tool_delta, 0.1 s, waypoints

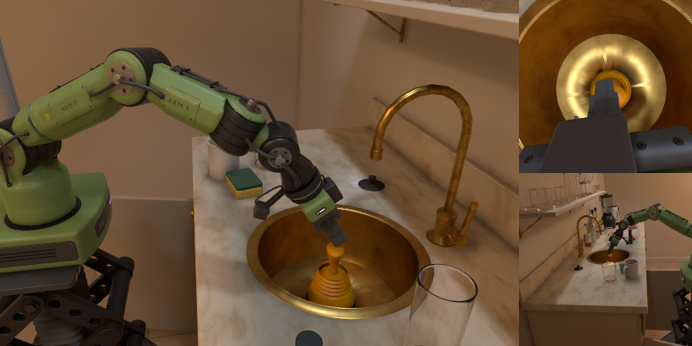R 141 436 609, 51 86 10, 22 -1 -97, 0. Camera 468, 0 45 89, 100 1 0

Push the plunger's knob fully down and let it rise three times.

R498499502501498501501
